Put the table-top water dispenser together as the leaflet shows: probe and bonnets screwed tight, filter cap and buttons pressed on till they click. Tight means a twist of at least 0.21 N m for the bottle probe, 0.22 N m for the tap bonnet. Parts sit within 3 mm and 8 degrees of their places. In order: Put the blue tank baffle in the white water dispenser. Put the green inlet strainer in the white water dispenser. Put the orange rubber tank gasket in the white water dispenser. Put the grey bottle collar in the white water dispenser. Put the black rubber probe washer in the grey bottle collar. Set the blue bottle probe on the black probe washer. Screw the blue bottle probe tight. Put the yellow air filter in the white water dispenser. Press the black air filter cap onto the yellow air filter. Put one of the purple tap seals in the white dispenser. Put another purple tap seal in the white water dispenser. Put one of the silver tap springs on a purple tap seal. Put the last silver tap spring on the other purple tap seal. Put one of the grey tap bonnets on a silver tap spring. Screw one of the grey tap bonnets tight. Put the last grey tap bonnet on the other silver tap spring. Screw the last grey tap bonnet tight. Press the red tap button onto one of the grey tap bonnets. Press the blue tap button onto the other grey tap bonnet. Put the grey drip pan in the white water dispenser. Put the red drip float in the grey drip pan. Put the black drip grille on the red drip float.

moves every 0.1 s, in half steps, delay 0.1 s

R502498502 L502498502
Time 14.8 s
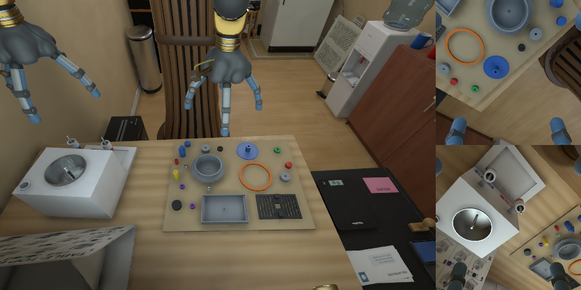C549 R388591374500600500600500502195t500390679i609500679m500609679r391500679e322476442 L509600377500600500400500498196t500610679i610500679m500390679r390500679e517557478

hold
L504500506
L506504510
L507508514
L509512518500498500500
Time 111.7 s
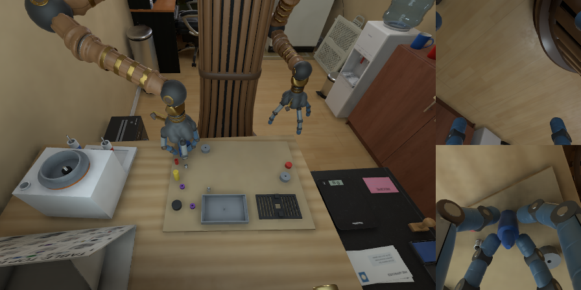C549 R469667384500600500594500535035t500473679i528500679m500528679r472500679e381554419 L606686462511599500403510478196t500610679i610500679m500390679r390500679e584609564

Rt500505500i495500500m500495500r506500500
Rt500505500i494500500m500495500r506500500
Rt500505500i494500500m500495500r506500500
Rt500501499i498500499m500498499r503500499
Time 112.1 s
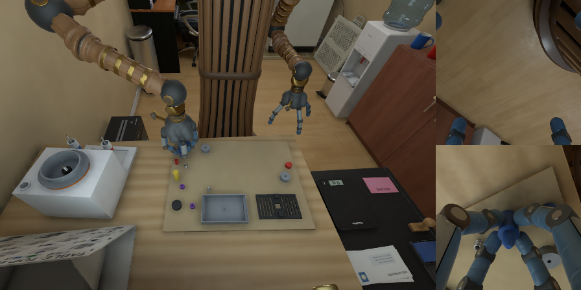C549 R469667384500600500594500535025t500478679i523500679m500523679r478500680e381554419 L606686462511599500403510478196t500610679i610500679m500390679r390500679e584609564

Rt500508495i488500493m500488493r513500493
Rt500515490i478500486m500477486r523500485
Rt500520488i471500481m500471481r530500480
Ri472500482m500472482r529500481
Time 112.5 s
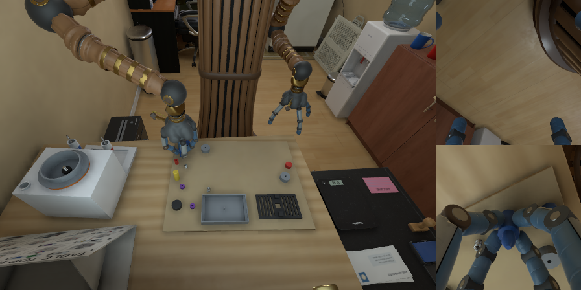C549 R469667384500600500594500535022t500480678i521500679m500521679r479500679e381554419 L606686462511599500403510478196t500610679i610500679m500390679r390500679e584609564

hold
hold
R496478498
R488456494500498500500
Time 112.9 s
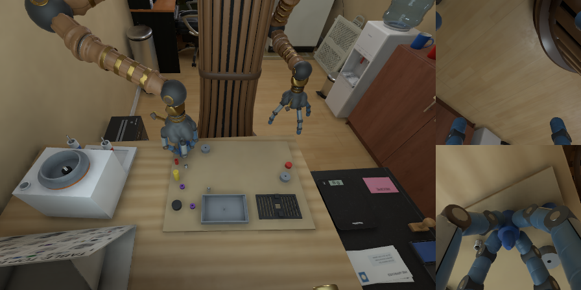C549 R469667384500600500594500535021t500480678i520500678m500521678r480500679e381554419 L606686462511599500403510478196t500610679i610500679m500390679r390500679e584609564

R471440485500488500500
R451432472500476500500e472426511
R437430463500468500500e471412513
R434430459500466500500
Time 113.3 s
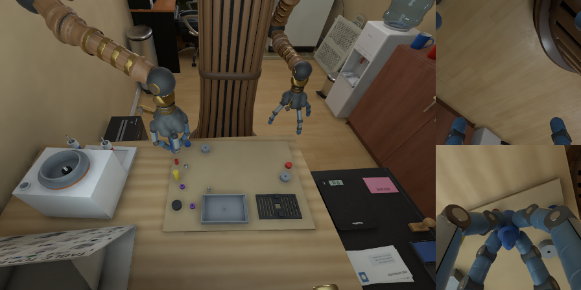C549 R461653379500600500589500546021t500480678i520500678m500521678r480500679e377543421 L606686462511599500403510478196t500610679i610500679m500390679r390500679e584609564

R430432457500466500500
R428434457500466500500
R426436457500466500500
R424438455502466500500
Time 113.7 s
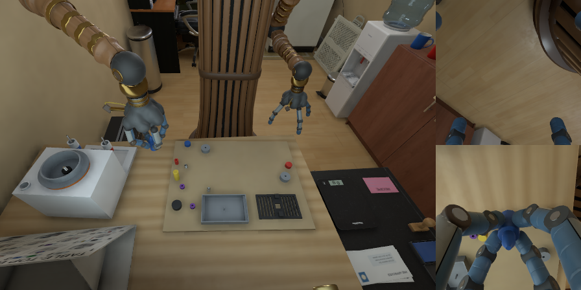C549 R445638369500600499573500568021t500480678i520500678m500521678r480500679e371525427 L606686462511599500403510478196t500610679i610500679m500390679r390500679e584609564

R424440455500466500500e487452525
R424442455500464500500e489458524
R422446453500464502500e491468520
R420448451500466502500e493476516
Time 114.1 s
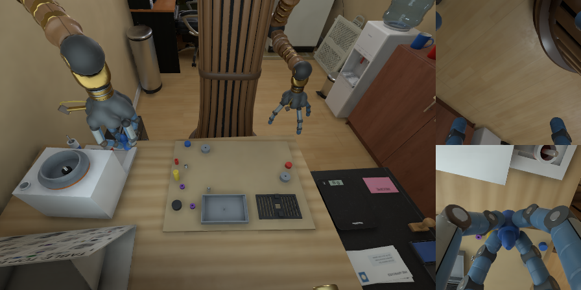C549 R427625359501600500552500585021t500480678i520500678m500521678r480500679e367515433 L606686462511599500403510478196t500610679i610500679m500390679r390500679e584609564

R420452453500466500500e496484512
R418456451498466500500e496486512
R414462450498466502500
R414472450500466502500
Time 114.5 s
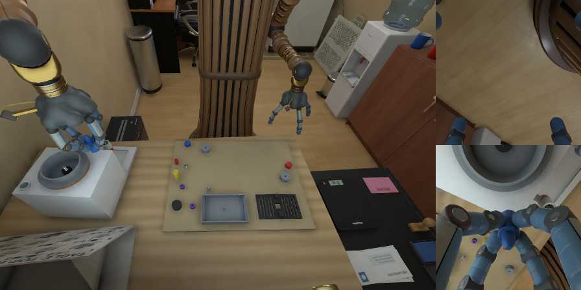C549 R408616347501600500528500596021t500480678i520500678m500521678r480500679e366511436 L606686462511599500403510478196t500610679i610500679m500390679r390500679e584609564

R420494451500468500500e504518488
R430514457498474502500e507524482
R455532472498484502500e507530482
R480538489
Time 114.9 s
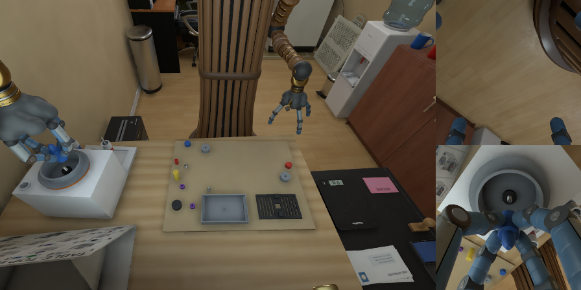C549 R391616337501600501506499600021t500480678i520500678m500521678r480500679e367514434 L606686462511599500403510478196t500610679i610500679m500390679r390500679e584609564

R496524498
hold
R504498504
hold
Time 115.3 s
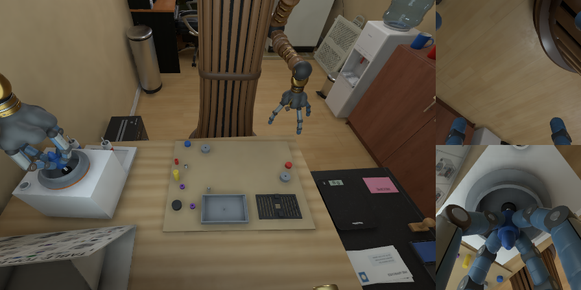C549 R390621336501600500505500600021t500480678i520500678m500521678r480500679e367518433 L606686462511599500403510478196t500610679i610500679m500390679r390500679e584610565

hold
R502502502
R502508502
R502512502
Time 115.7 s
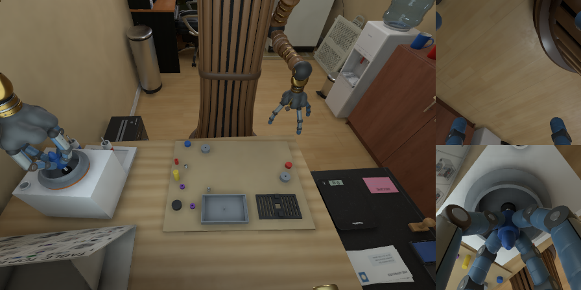C549 R390622336501600500505500600021t500480678i520500678m500521678r480500679e367518433 L606686462511599500403510478196t500610679i610500679m500390679r390500679e584610564

R502512502
R502512502
R502514502
hold
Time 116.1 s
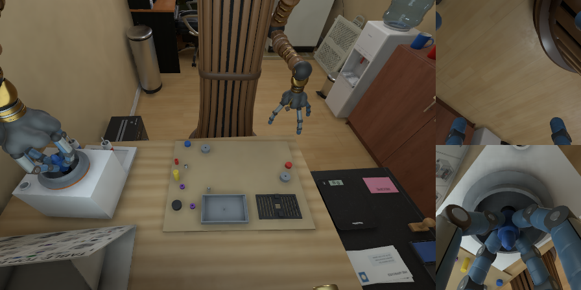C549 R389625336501600500505500600021t500480678i520500678m500521678r480500679e367521433 L606686462511599500403510478196t500610679i610500679m500390679r390500679e584610564

R502500504
hold
hold
R502500502500542502500e504494492
R502500502500582502500
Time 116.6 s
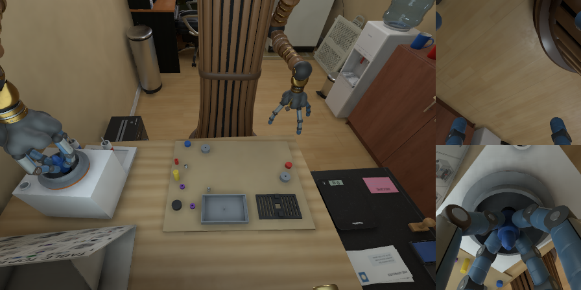C549 R390626336501600500505500600021t500480678i520500678m500521678r480500679e367521433 L606686462511599500403510478196t500610679i610500679m500390679r390500679e584610564

R502500504500594500500e502496496
R502500504500594500500m499473484
R502500504500594500500e504490492
R502500504500594500500
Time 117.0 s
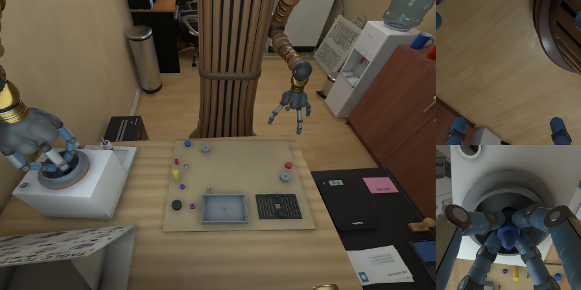C549 R390626336500600500566500575021t500480678i520500678m500521678r480500679e367520432 L606686462511599500403510478196t500610679i610500679m500390679r390500679e584609564

R502500502500594500500e504496492
R502500502500594500500
R502500502500594500500e504492494
R502500502500596500500
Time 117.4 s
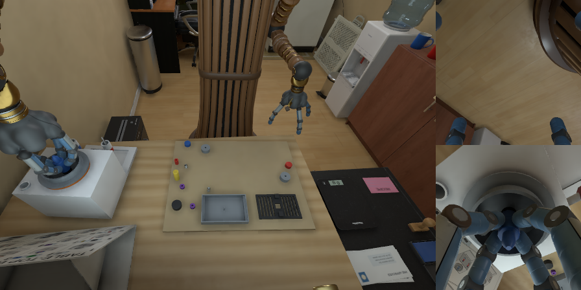C549 R389626336500600499599500512021t500480678i520500678m500521678r480500679e368518432 L606686462511599500403510478196t500610679i610500679m500390679r390500679e584609564

R502500502502596500500e506490492
R502500502500594500500
R504500502500592500500e506486492
R502500502500594500500e510474488
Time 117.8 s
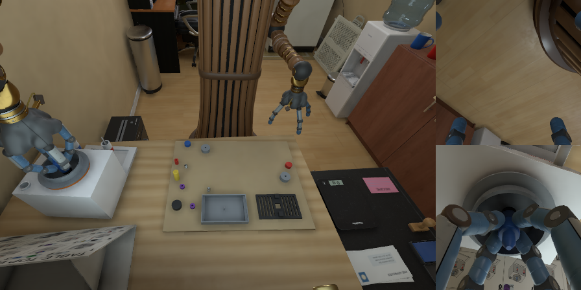C549 R389626336500600500581500442021t500480678i520500678m500521678r480500679e369515431 L606686462511599500403510478196t500610679i610500679m500390679r390500679e584609564

R502500502500594500500e511478486
R502500502500594500500e508486488
R502500502500594500500r529499481
R502500502500594500500e506488494
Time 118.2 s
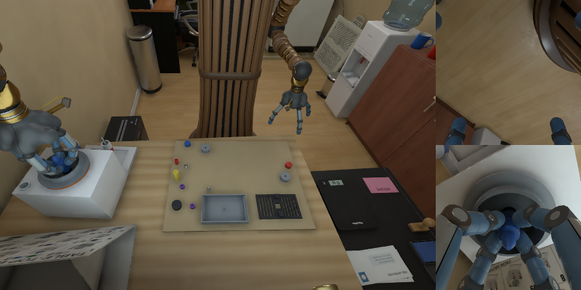C549 R389626336500600500522500402021t500480678i520500678m500521678r480500679e371510429 L606686462511599500403510478196t500610679i610500679m500390679r390500679e584609564

R502500502500594500500e508484492
R502500502500594500500e508488490
R502500502498594500500e508486490
R502500502498594500500
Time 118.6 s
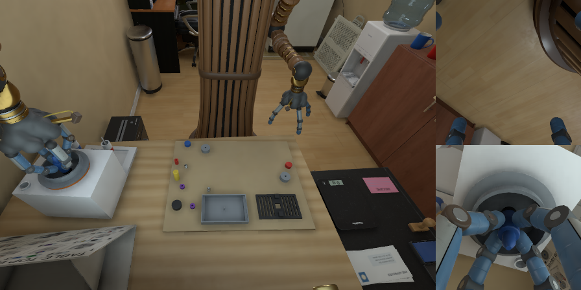C549 R390626336500600500451500413021t500480678i520500678m500521678r480500679e372507427 L606686462511599500403510478196t500610679i610500679m500390679r390500679e584609564

R502500502500594500500e510484490
R502500502500594500500
R502500502500594500500e512482488
R502500502500594500500
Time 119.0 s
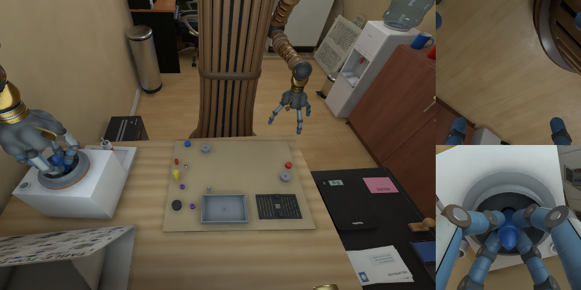C549 R390626336500600500405500468021t500480678i520500678m500521678r480500679e374503425 L606686462511599500403510478196t500610679i610500679m500390679r390500679e584609564

R502500502500594500500e515482487
R500500502500594500500
R500500502500594500500e517480487
R502500502500596502500
